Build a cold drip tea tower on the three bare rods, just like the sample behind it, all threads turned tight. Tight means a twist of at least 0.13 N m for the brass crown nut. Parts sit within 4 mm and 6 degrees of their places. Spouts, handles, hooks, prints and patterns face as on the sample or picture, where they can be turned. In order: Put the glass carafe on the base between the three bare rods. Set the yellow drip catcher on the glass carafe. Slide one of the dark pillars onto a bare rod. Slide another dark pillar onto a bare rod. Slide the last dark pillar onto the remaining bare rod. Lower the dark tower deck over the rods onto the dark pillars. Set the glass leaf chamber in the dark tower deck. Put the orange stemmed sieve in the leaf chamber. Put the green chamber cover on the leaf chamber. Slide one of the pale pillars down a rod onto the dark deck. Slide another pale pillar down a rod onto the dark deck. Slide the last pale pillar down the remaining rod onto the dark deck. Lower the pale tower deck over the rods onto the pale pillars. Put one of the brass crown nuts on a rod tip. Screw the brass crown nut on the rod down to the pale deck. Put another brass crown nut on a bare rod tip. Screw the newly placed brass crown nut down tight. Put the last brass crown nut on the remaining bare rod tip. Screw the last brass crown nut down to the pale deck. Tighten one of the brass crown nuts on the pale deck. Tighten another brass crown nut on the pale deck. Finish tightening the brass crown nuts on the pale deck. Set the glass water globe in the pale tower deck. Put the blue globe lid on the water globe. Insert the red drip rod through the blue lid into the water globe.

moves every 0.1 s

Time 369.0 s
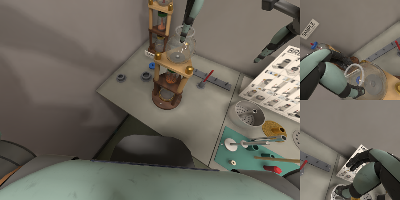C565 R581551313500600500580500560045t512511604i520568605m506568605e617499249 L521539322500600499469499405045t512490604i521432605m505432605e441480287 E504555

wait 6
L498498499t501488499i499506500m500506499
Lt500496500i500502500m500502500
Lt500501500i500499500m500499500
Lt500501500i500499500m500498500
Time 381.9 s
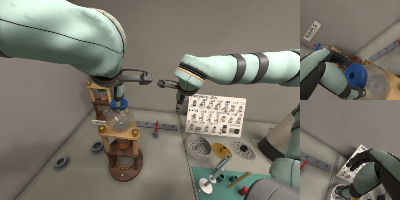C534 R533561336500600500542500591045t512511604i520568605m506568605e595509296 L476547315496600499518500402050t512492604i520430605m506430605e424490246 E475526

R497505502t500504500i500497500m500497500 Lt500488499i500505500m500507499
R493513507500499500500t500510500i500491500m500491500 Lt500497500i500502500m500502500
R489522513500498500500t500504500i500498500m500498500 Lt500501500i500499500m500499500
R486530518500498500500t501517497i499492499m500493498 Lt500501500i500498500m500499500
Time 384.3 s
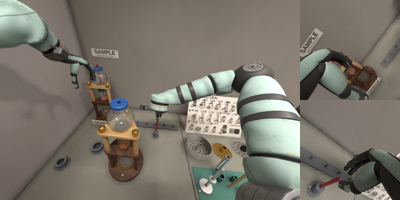C534 R517601358500600500534500594022t513522604i520557605m505557606e573521317 L436543343500600500474500403069t512502604i520420605m506420605e401515255 E475526

R499504500
R499510500
R499513499
R500514499
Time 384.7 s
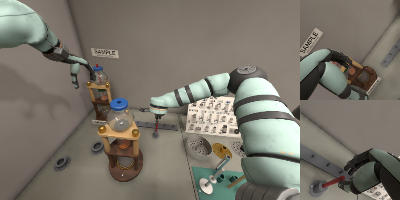C534 R517606358500600500534500594022t513522604i520557605m505557606e571523319 L436543343500600500474500403069t512502604i520420605m506420605e402515254 E475526

R500511499
R500507498
R500503498
hold
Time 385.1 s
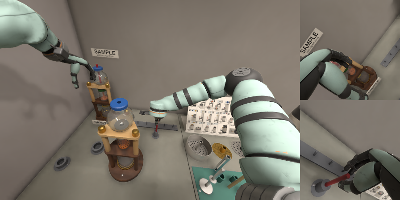C534 R517609358500600500534500594022t513522604i520557605m505557606e570525320 L436543343500600500474500403069t512502604i520420605m506420605e402515254 E475526

hold
Rt500503500i500497500m500497500
Rt500505500i500494500m500494500
Rt500505500
Rt500505500i500494500m500494500
Rt500504500i500494500m500494500
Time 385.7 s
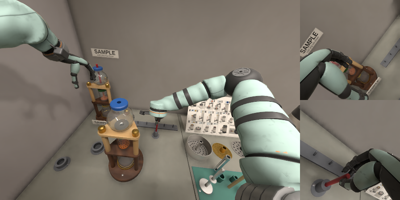C534 R517609358500600500534500594012t513526604i520552606m505552606e570525320 L436543343500600500474500403069t512502604i520420605m506420605e402515254 E475526

Rt500504500i500494500m500494500
Rt500504500i500494500m500494500
Rt500501500i499497500m500498499
Rt500505498i499498499m500498498
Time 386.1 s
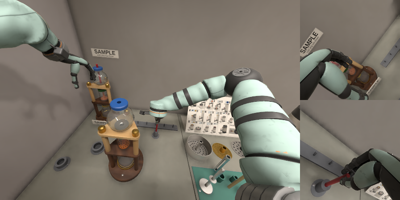C534 R517609358500600500534500594004t513528605i521546606m505546606e570525320 L436543343500600500474500403069t512502604i520420605m506420605e402515254 E475526

Rt501510496i498497498m500496497
R500497499t501512495i499496497
R500490499t500507498i499497499m500497499
R500483498m499497498
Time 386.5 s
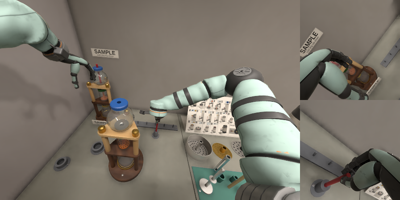C534 R517608358500600500534500594003t513530604i520546605m506546605e571525319 L436543343500600500474500403069t512502604i520420605m506420605e402515254 E475526

R500479498i499497499
R500477499
R500477499499500500500
R500476499
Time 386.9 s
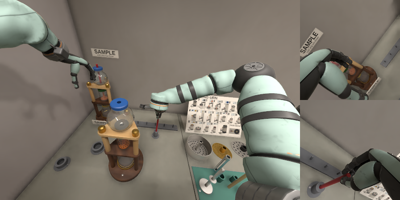C534 R517598358500600500534500594003t513530604i520546605m505546605e573520317 L436543343500600500474500403069t512502604i520420605m506420605e401515255 E475526

R499472498500499500500
R497466495
R493458491500497500500
R488452487500495500500
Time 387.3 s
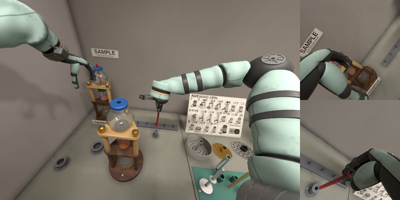C534 R515584356500600500531500595003t513530604i520546605m505546605e576514313 L436543343500600500474500403069t512502604i520420605m506420605e401515254 E475526

R484452482500494500500
R480454478500492500500t500508498i499496499m500496499
R478455477500490500500t500509497i499495498
R479456477500489499500m500495498e492480488
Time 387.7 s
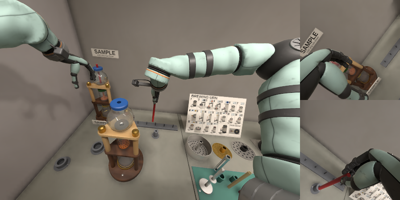C534 R508566349499600500522500598003t513531604i520546606m505546605e575505308 L436543343500600500474500403069t512502604i520420605m506420605e402515255 E475526

R481454479500489499500e492480487
R483452481500489500500t500505498i500497499m500497498
R485450483500489500500
R487449485500488500500t500506498
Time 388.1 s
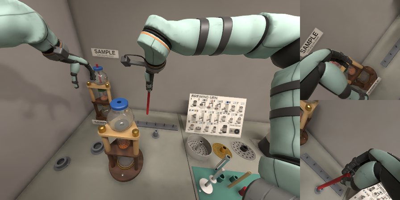C534 R499542340500600500502500600003t513530604i520546605m505546605e573497301 L436543343500600500474500403069t512502604i520420605m506420605e402515255 E475526

R488449486500488500500t500507498i499497499m500496499
R487450485500488500500t500508497i499496498m500496498
R484452481500488500500t501509497m500495498
R481456477500487501500
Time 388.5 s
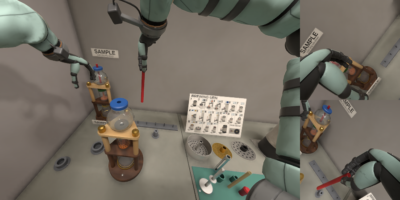C534 R493520333500600500483500599002t513531604i521545605m505546605e570491296 L436543343500600500474500403069t512502604i520420605m506420605e402515255 E475526

R476462473500486500500t501509497
R472468469500486500500i498496499
R472479468500488500500
R475490471500490500500
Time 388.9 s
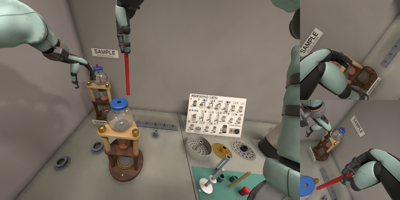C534 R481507320500600500463500593002t513531604i520546605m506546605e561485292 L436543344500600500474500403069t512502604i520420605m506420605e402515255 E475526

R483502481500493501500
R492509491
R499507496500499501500
hold
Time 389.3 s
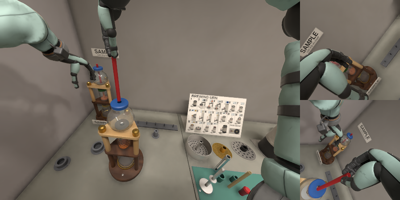C534 R476509315500600500458500591002t513531604i520546605m506546605e559485292 L436543344500600500474500403069t512502604i520420605m506420605e402515255 E475526

R501499499
hold
hold
R500499498502500500500
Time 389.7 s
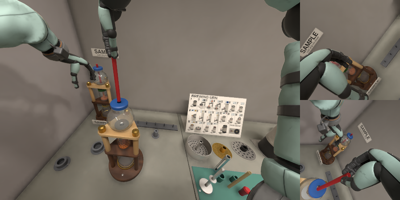C534 R476510315499600500457500590002t513531604i520546605m506546605e559485292 L436543343500600500474500403069t512502604i520420605m506420605e402515255 E475526

R500500497504500501500
R501500497504500501500
R501499497503500501500
R500499498
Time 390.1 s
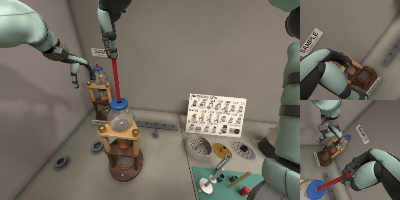C534 R476510315498600506457494590002t513531604i520546605m506546605e560485292 L436543343500600500474500403069t512502604i520420605m506420605e402515255 E475526

R500499499501500500500
hold
hold
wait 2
R501499498
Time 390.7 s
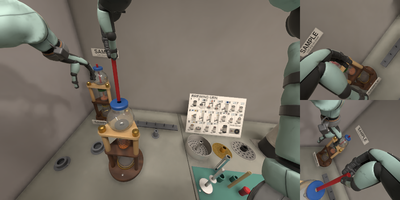C534 R476510315498600506457494590002t513531604i520546605m506546605e560485292 L436543343500600500474500403069t512502604i520420605m506420605e402515255 E475526

hold
R501499499
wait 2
R501500499
R501502499
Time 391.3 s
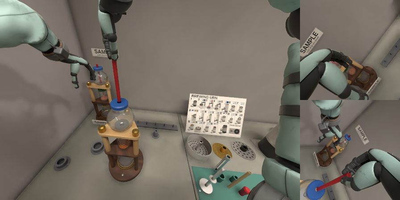C534 R476511315498600506457494590002t513531604i520546605m506546605e561485292 L436543344500600500474500403069t512502604i520420605m506420605e402515255 E475526

R500503499
R500503499
R500503498
R501502498
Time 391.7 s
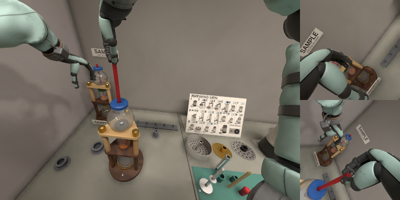C534 R476513315498600506457493590002t513531604i520546605m506546605e561486293 L436543344500600500474500403069t512502604i520420605m506420605e402515255 E475526

hold
hold
R500499499
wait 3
R501505499
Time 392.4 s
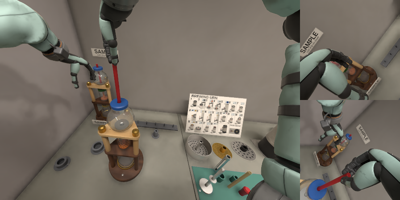C534 R476513315498600506457493590002t513531604i520546605m506546605e561486293 L436543344500600500474500403069t512502604i520420605m506420605e402515255 E475526

R501512498
R500521498
R500528499
R501532499
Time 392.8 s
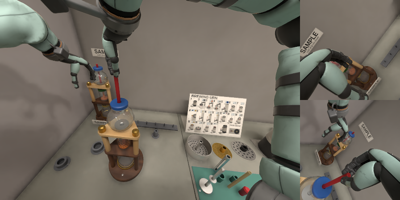C534 R476523315498600507457493590002t513531604i520546605m506546605e562489296 L436543344500600500474500403069t512502604i520420605m506420605e402515255 E475526

R501532499
R500525499e500505507
R500517498
R501508498
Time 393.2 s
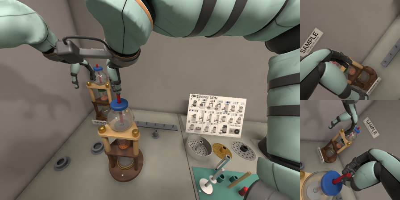C534 R476535315498600506457493590002t513531604i520546605m506546605e562491299 L436543344500600500474500403069t512502604i520420605m506420605e402515255 E475526

hold
hold
hold
hold
R500502499
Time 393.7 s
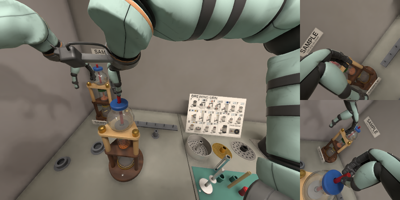C534 R476536315498600506457494590002t513531604i520546605m506546605e562491299 L436543344500600500474500403069t512502604i520420605m506420605e402515255 E475526

R500505498
R500506498
R500505499
Rm499494497
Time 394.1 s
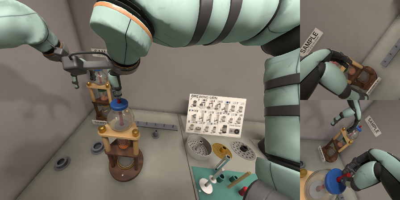C534 R476539315498600506457494590002t513531604i520546605m506546605e562492300 L436543344500600500474500403069t512502604i520420605m506420605e402515255 E475526

hold
hold
hold
R501503499
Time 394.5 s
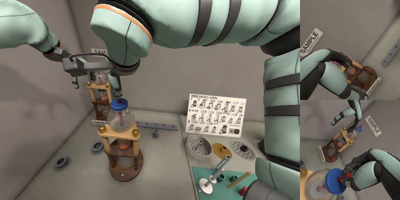C534 R476539315498600506457494590002t513531604i520546605m505546605e562492300 L436543344500600500474500403069t512502604i520420605m506420605e402515255 E475526

R501506499
R500507499
R500506499
R500503498t500508497m500495498
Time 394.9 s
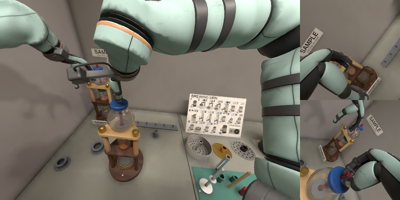C534 R476542315498600506457493590002t513531604i520546605m505546605e561493301 L436543344500600500474500403069t512502604i520420605m506420605e402515255 E475526

hold
hold
R501499499
hold
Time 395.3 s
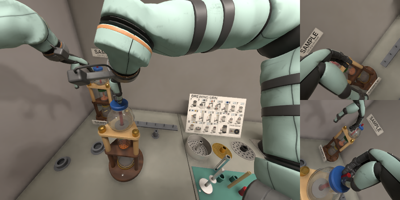C534 R476542315498600506457493590002t513531604i520546605m505546605e561493301 L436543344500600500474500403069t512502604i520420605m506420605e402515255 E475526

hold
Rt500504499i500498499m500498499
Rt500500501i500499500m500499500
Rt500499500i500501500m500501500
Rt500499500i500502500m500502500
Rt500498499i500503500m500503500
Rt500497500i500503500m500503500
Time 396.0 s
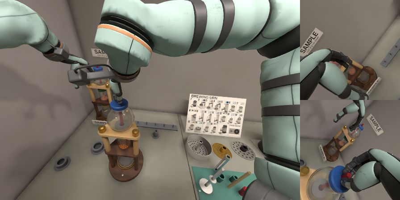C534 R476543315498600506457494590007t513528604i520548605m505548605e561493301 L436543344500600500474500403069t512502604i520420605m506420605e402515255 E475526

Rt500492500i500511500m500510500
Rt500494501i500511500m500511500
hold
Rt500496501i500502500m500503500
